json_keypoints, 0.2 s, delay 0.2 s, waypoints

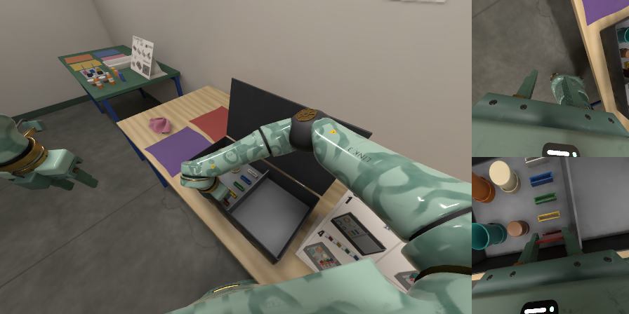R 434 -30 84, 21 -31 -93, -82 -57 1, 45. L 431 335 261, 17 -2 -99, -8 -100 0, 50. Base. Head -12 48. Camera 130 -16 613, 65 -14 -74, -21 -98 0
{"right": {"points": [408.2, 7.4, 194.9, 460.1, -12.0, 83.6, 407.1, -48.8, 84.0]}, "left": {"points": [410.5, 337.3, 379.0, 427.9, 300.7, 260.8, 433.5, 370.1, 260.6]}, "base": [0.0, 0.0, 0.000], "head": [-0.209, 0.838]}

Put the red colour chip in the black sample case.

{"right": {"points": [408.8, 7.7, 184.6, 458.5, -13.3, 73.4, 410.1, -46.8, 73.7]}, "left": {"points": [410.7, 336.9, 379.0, 427.9, 300.1, 260.8, 433.5, 369.4, 260.5]}, "base": [0.2, 0.1, 0.001]}
